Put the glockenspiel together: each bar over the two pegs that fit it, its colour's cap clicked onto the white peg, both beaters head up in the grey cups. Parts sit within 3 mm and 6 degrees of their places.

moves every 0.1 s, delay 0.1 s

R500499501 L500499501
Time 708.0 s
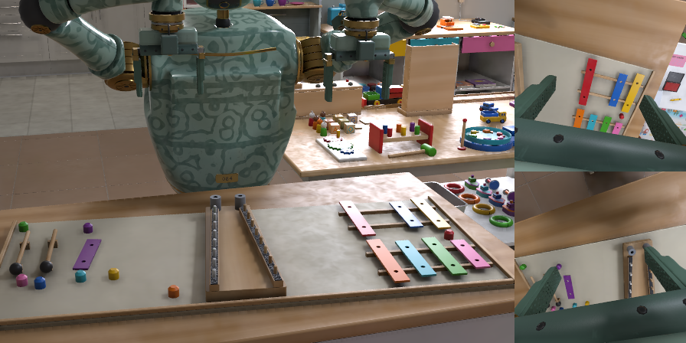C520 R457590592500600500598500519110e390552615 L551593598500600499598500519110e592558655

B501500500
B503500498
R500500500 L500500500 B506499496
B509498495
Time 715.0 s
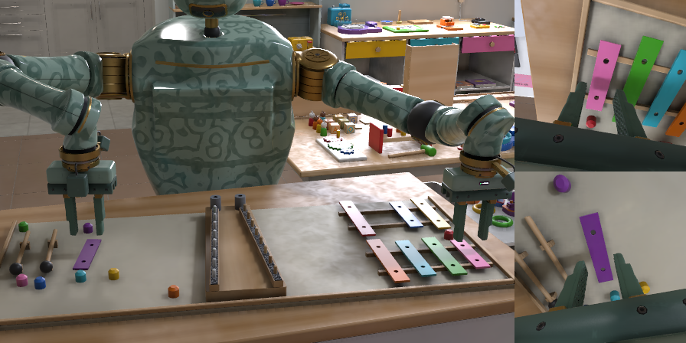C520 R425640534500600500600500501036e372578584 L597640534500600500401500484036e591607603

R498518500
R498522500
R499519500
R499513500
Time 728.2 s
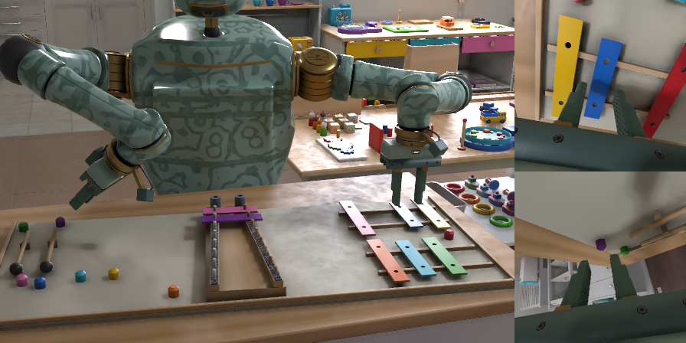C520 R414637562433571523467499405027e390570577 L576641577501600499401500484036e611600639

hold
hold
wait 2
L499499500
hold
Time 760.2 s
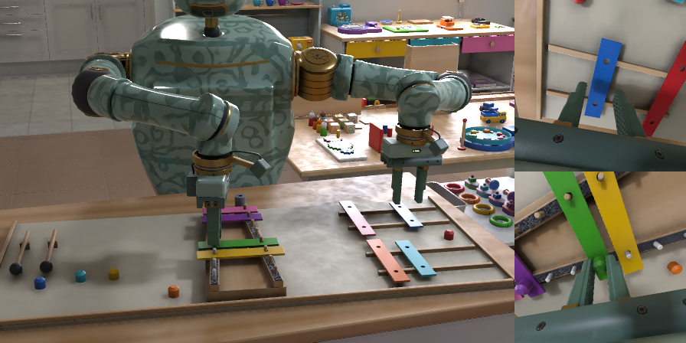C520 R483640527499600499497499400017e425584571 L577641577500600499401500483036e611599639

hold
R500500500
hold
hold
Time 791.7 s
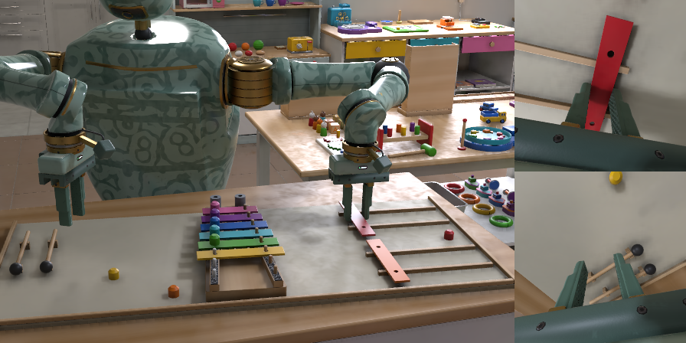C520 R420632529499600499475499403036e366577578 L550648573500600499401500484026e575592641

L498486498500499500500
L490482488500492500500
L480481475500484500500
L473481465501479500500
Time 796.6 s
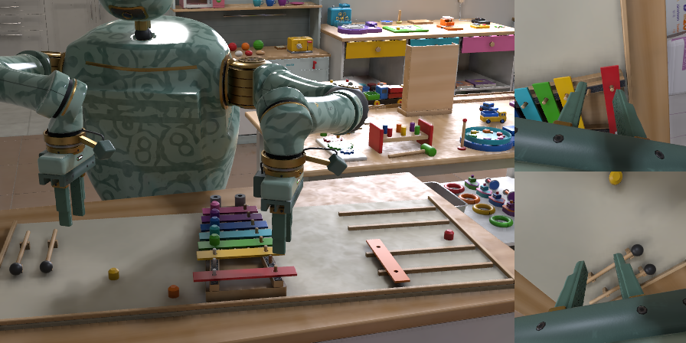C520 R420632529499600500475499403036e366577578 L513631508500600500471500404036e542591571

L543501518500531500500
L543505519500531500500
L543508518500530500500
L543511518500530500500
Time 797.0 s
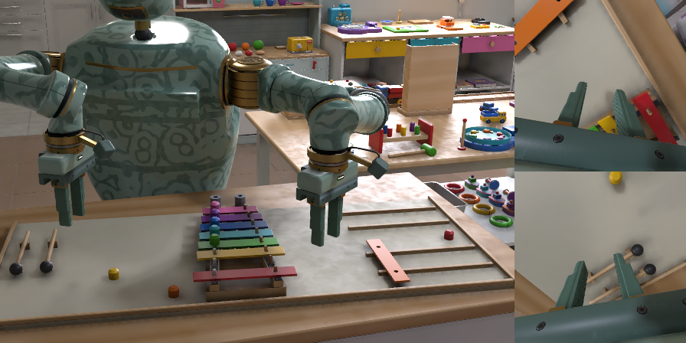C520 R420632529499600500475499403036e366577578 L532632516500600499431499427036e554595581

L543512518500531500500
L542512518500530500500
L540513517500527500500
L531511514500522500500
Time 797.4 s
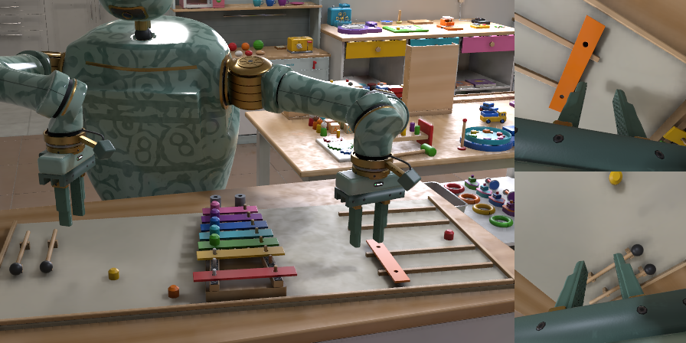C520 R420632529499600499475499403036e366577578 L550638524500600499407500464036e563598592

L521507509500516500500
L512504505500509500500
hold
hold
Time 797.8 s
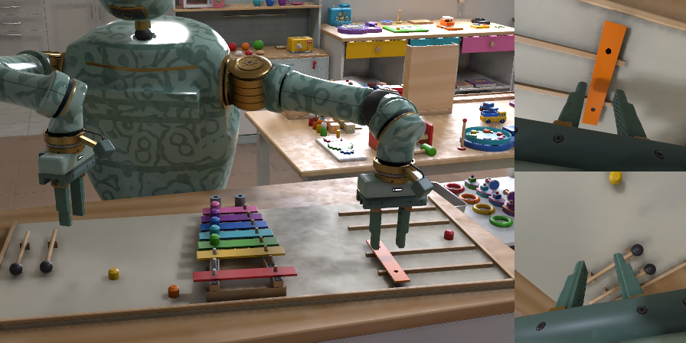C520 R420632529499600499475499403036e366577578 L558641527500600499401500484036e566599598

hold
L499505500
L499512499500500499500
L500515500
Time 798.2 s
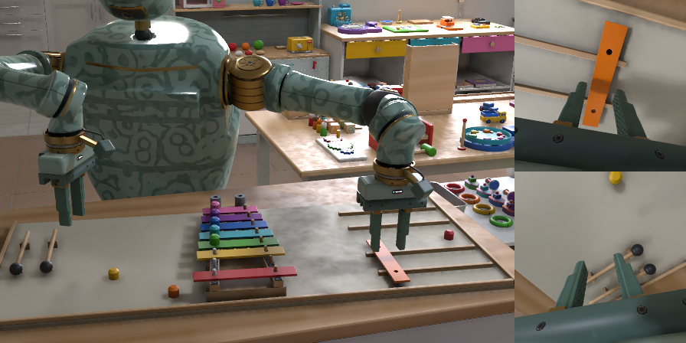C520 R420632529499600499475499403036e366577578 L558643527500600499401500483036e566599598

L500513500
L500507501
hold
hold
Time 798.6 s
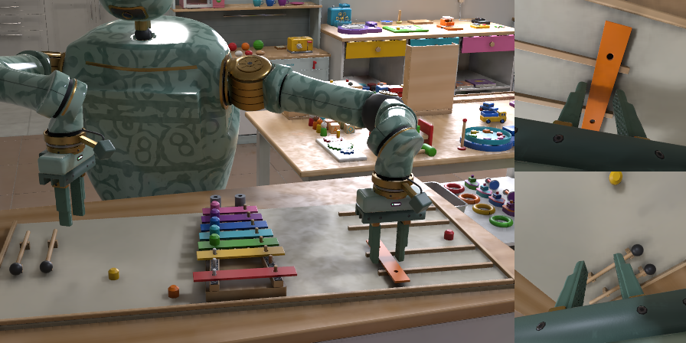C520 R420632529499600499475499403036e366577578 L558647527501600499401500484036e566601599

L500499500500500500478
hold
hold
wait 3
L500493501
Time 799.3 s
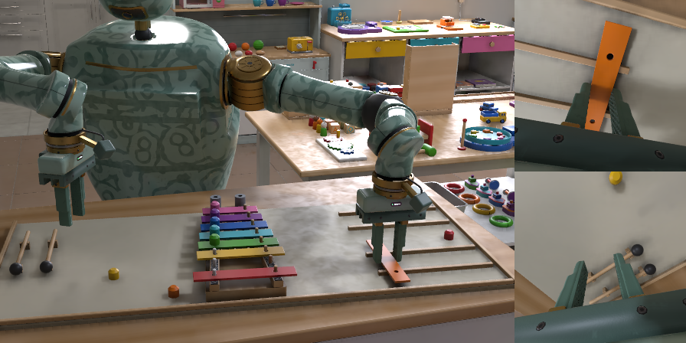C520 R420632529499600499475499403036e366577578 L558647526501600499401500483026e566601598

L497486500500499500500
L485481497500491500500e497491494
L472480494500481500500e493492487
L463479491500474500500
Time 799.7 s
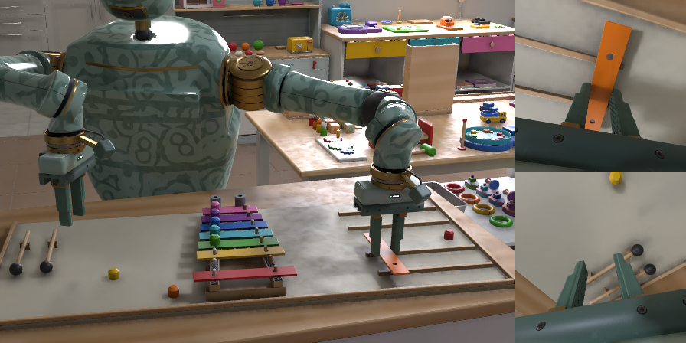C520 R420631529499600499475499403036e366577578 L556642526500600499402500478026e566599597

L458480490500472500500
L457480489500471500500
L456481489500470500500
L456487490500469500500
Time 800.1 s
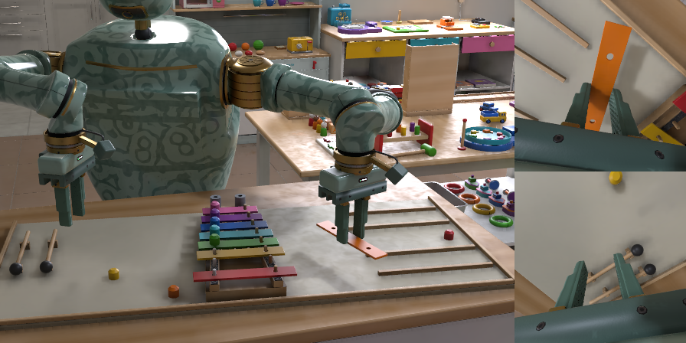C520 R420632529499600500475499403036e366577578 L539634521501600499419500441026e560596589

L457493490500469500500
L458498490500470500500
L457500490500470500500
L456502490500470500500
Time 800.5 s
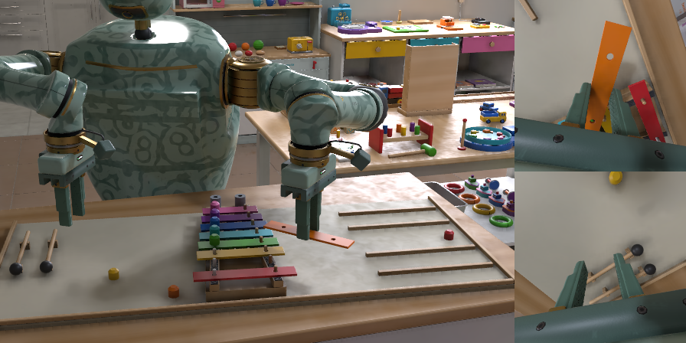C520 R420632529499600499475499403036e366577578 L520631517501600500453500412026e552593579

L457504490499470500500
L460505491499472500500
L465506492499475500500
L476507495499483501500
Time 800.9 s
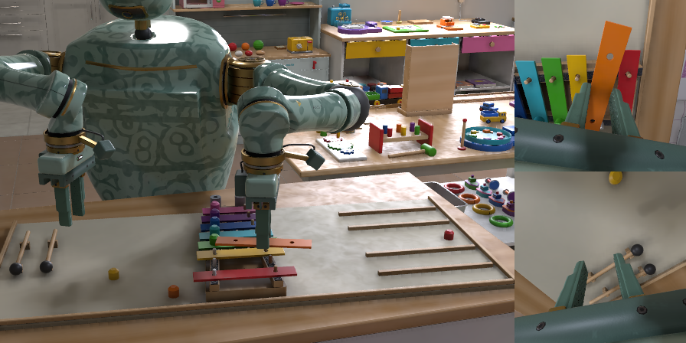C520 R420632529499600499475499403036e366577578 L502632512501600500496500400026e541590571

L488509498499491501500
L496506500
hold
hold
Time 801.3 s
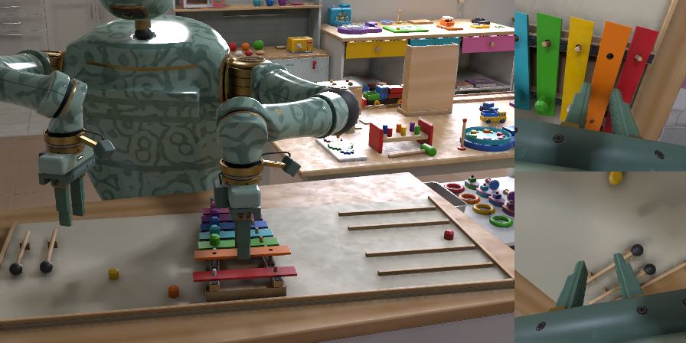C520 R420632529499600499475499403036e366577578 L495636510500600499513499401026e538591568

hold
L501501501
L501502501500499500500
L500503501
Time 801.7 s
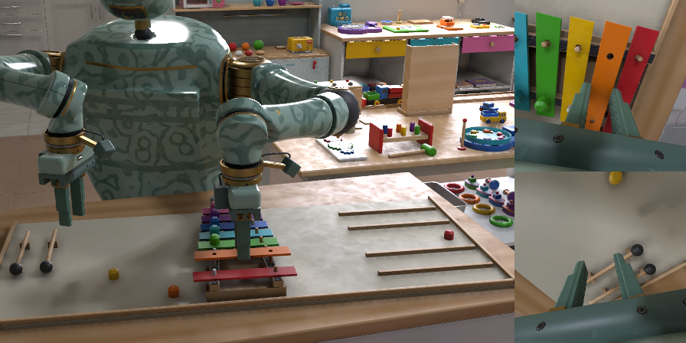C520 R420632529499600499475499403036e366577578 L495636510500600499513499401026e538591568

L500505500
L500506500
L500506501
L500504501
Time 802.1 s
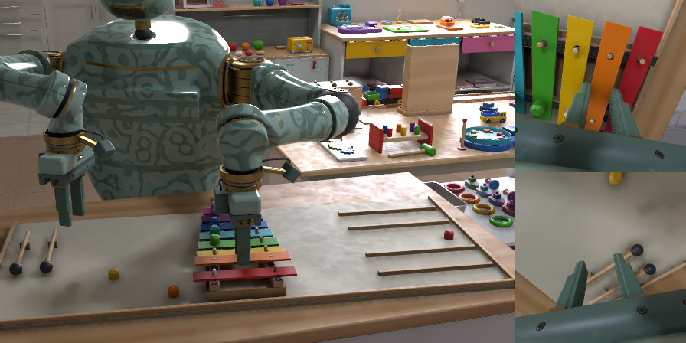C520 R420632529499600499475499403036e366577578 L495639510500600499514499401026e538592568

hold
hold
hold
L500499501500500500510
L500499501500500500507
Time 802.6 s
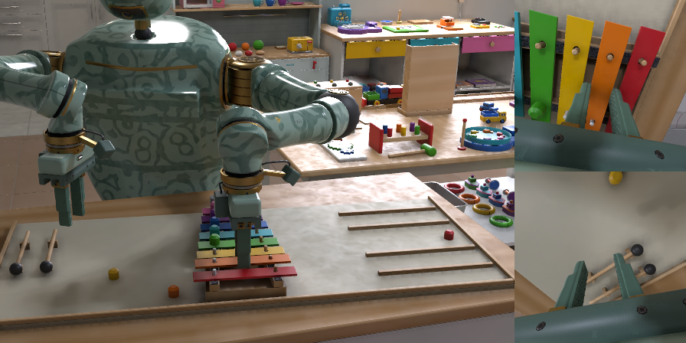C520 R420632529499600499475499403036e366577578 L495640510500600499514499401026e538593568

hold
hold
L500496500
L500489500
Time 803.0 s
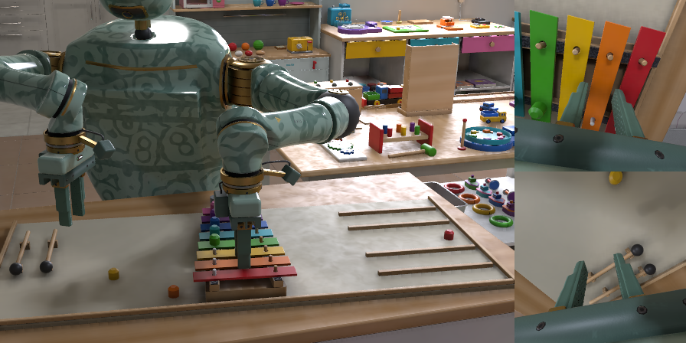C520 R420632529499600499475499403036e366577578 L495639510500600499514499401033e538593568

L507484504
L522482511
L537485517
L546490520501500500500
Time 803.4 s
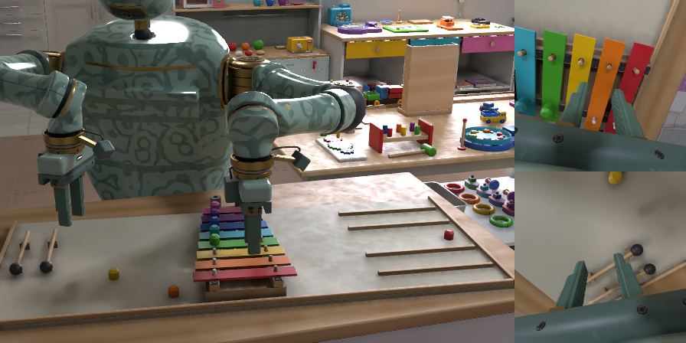C520 R420632529499600500475499403036e366577578 L501633513500600499514499401033e541590570

L550495522501500500497
L551498523
L552500524
L552501524
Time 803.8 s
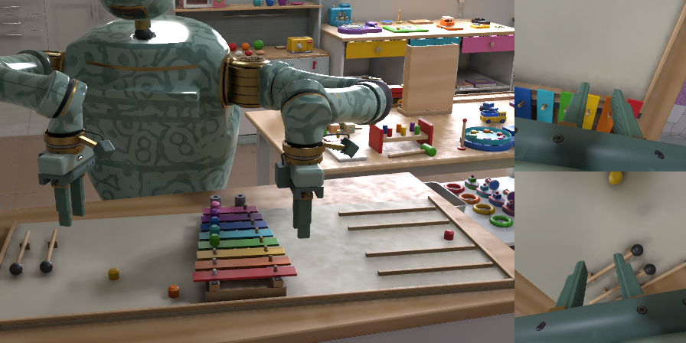C520 R420632529499600500475499403036e366577578 L522631523500600499514499401030e556590583

L552502523
L551503523
L551504523
L552504523
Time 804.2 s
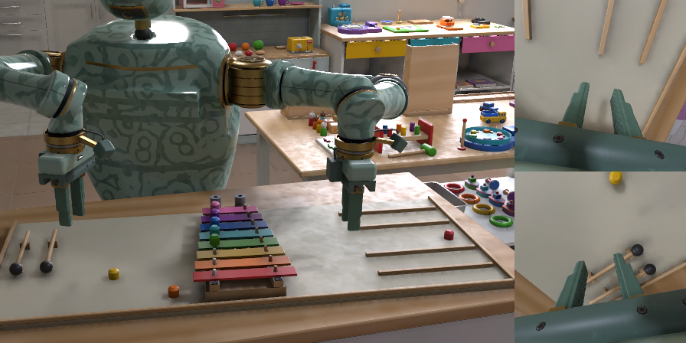C520 R420632529499600500475499403036e366577578 L545633533500600500514500401030e566592598

L551505523
L551506523
L551507523
L550508523
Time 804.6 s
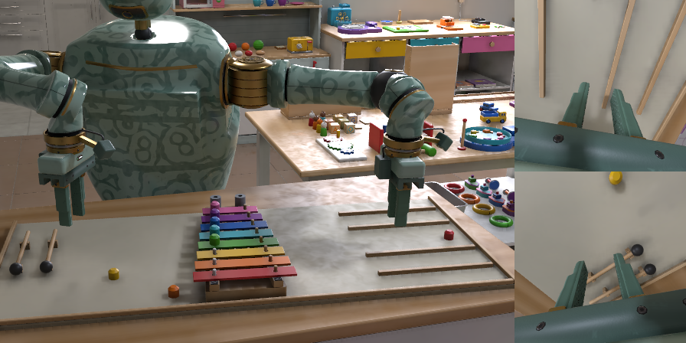C520 R420632529499600499475499403036e366577578 L567636543500600500514500401030e572592612

L549508522
L547508521
L538507517
L525504512499500499500
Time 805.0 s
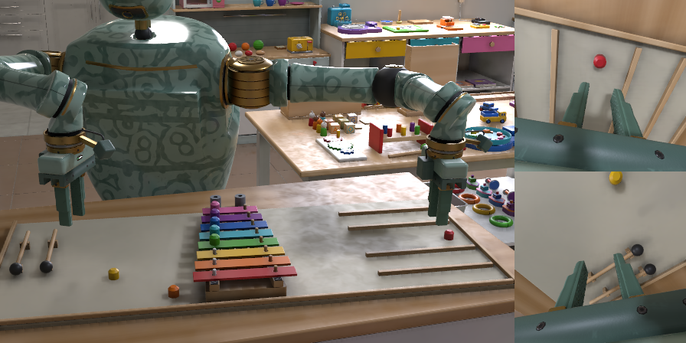C520 R420632529499600499475499403036e366577578 L588639552500600500514500401030e574592622

L514502507
hold
L501500501500500500500
hold
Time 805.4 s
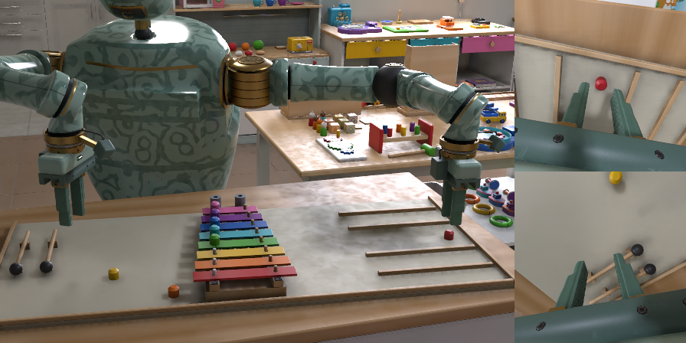C520 R420632529499600499475499403036e366577578 L593641554500600499513499401030e575592625

hold
L499502500
L498507499
L499513499
L499517499
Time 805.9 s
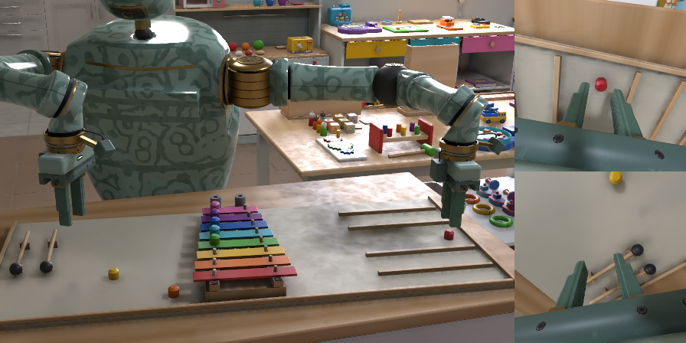C520 R420632529499600499475499403036e366577578 L593642554500600499514499401030e575592624

L500514500e501504500
L500509501e501504500
L500504501
hold
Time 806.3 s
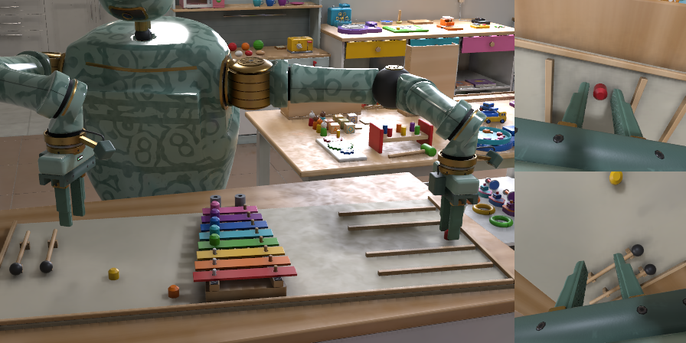C520 R420632529499600500475499403036e366577578 L592648554500600499513499401030e575593624

hold
L500499500500500500470
hold
hold
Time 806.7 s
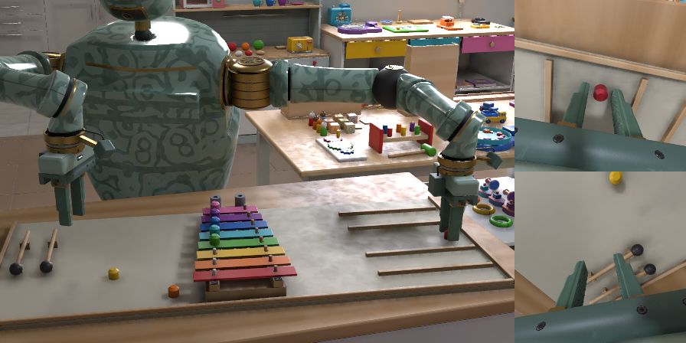C520 R420632529499600499475499403036e366577578 L592649554500600499513499401022e575593624

hold
hold
hold
L500493501
L498486500
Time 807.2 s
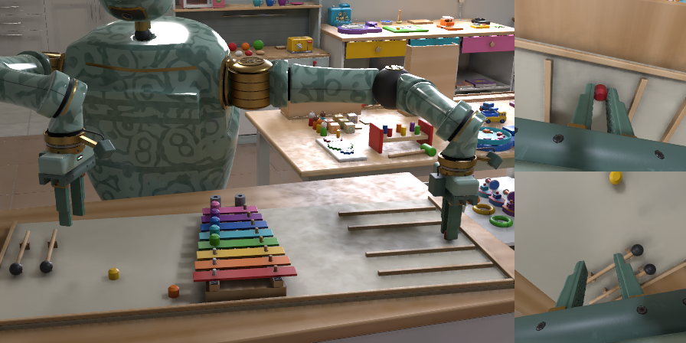C520 R420632529499600499475499403036e366577578 L592648554500600499513499401017e575593624

L487481495
L475480488
L464483482501500500500
L456488479
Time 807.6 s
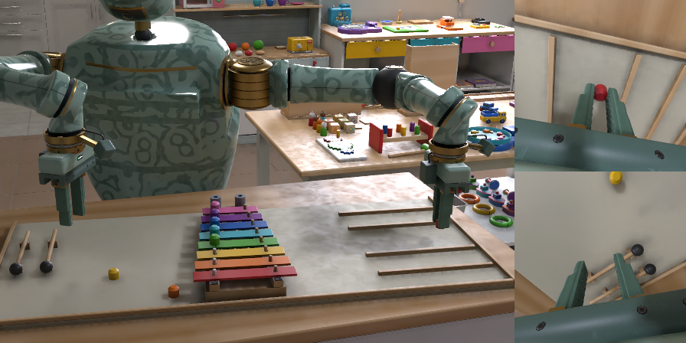C520 R420632529499600499475499403036e366577578 L585640550501600499514499401017e575593623

L452490477
L452490477
L453490477500500501500e492498473
L453491478e490495472
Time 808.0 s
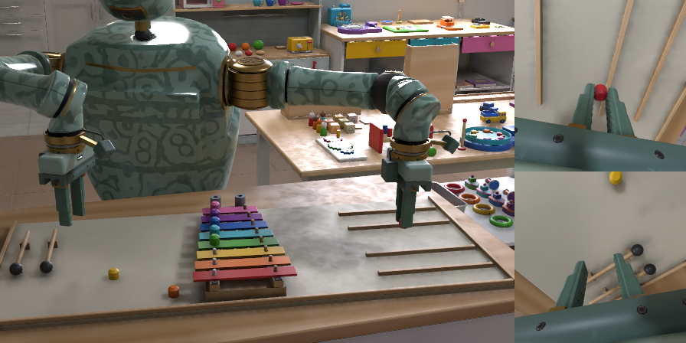C520 R420632529499600499475499403036e366577578 L565636540501600500514500401017e572593613

L452491478
L452492477
L453493477
L453493478
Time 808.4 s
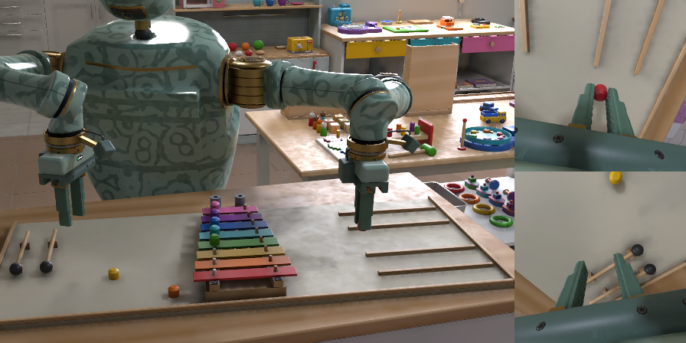C520 R420632529499600500475499403036e366577578 L545633530500600500514500401017e567591599

L452494478
L452494477
L452495477
L453497478
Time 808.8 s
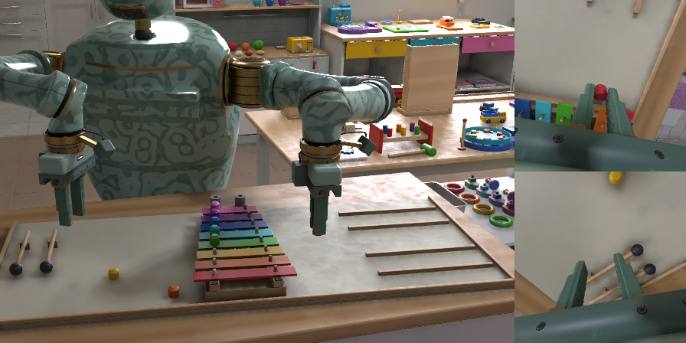C520 R420632529499600499475499403036e366577578 L524630520500600500514500401017e557590585

L453499478
L452501478
L452503478
L453504478
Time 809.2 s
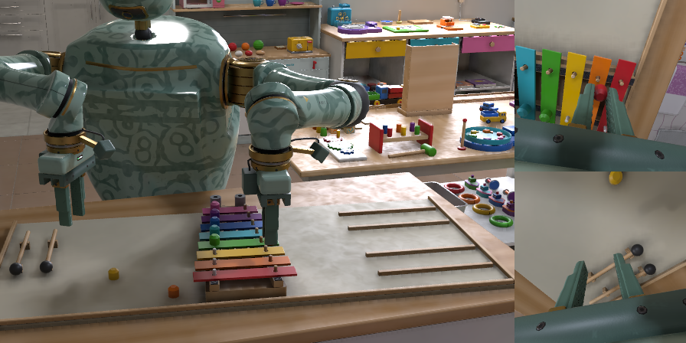C520 R420632529499600499475499403036e366577578 L503630509500600500514500401017e543588572

L456504479
L461505482498500500500
L473507488
L487508494
